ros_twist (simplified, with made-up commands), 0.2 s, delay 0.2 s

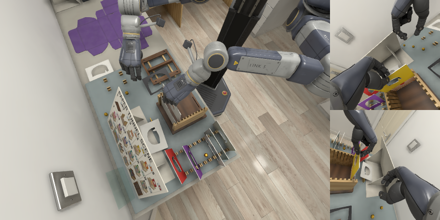R 508 -280 271, 15 5 -99, 90 40 15, 22, tips 15 28 124, 23 65 126, 6 65 125, -10 40 66, -21 39 60. L 534 -114 250, 6 -4 -100, -81 59 -7, 0, tips 15 -41 124, 24 -53 125, 6 -52 125, -10 -43 56, -22 -41 51. Base. Camera 760 -16 813, -29 -16 -94, -47 88 -1

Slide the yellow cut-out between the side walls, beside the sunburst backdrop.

right_twist: {linear: {x: 0.000, y: 0.000, z: 0.000}, angular: {x: 0.00, y: 0.00, z: 0.00}}
right_gripper: {position: 0.021}
right_thumb: {thumb_x: 0.000, thumb_y: 0.000, thumb_z: 0.000}
right_index: {index_x: 0.000, index_y: 0.000, index_z: 0.000}
right_middle: {middle_x: 0.000, middle_y: 0.000, middle_z: 0.000}
right_ring: {ring_x: 0.000, ring_y: 0.000, ring_z: 0.000}
right_little: {little_x: 0.000, little_y: 0.000, little_z: 0.000}
left_twist: {linear: {x: 0.003, y: 0.002, z: -0.102}, angular: {x: -0.03, y: -0.01, z: 0.00}}
left_gripper: {position: 0.000}
left_thumb: {thumb_x: 0.000, thumb_y: 0.000, thumb_z: 0.000}
left_index: {index_x: 0.000, index_y: 0.000, index_z: 0.000}
left_middle: {middle_x: 0.000, middle_y: 0.000, middle_z: 0.000}
left_ring: {ring_x: 0.000, ring_y: 0.000, ring_z: 0.000}
left_little: {little_x: 0.000, little_y: 0.000, little_z: 0.000}
cmd_vel: {linear: {x: 0.000, y: 0.000}, angular: {z: 0.00}}
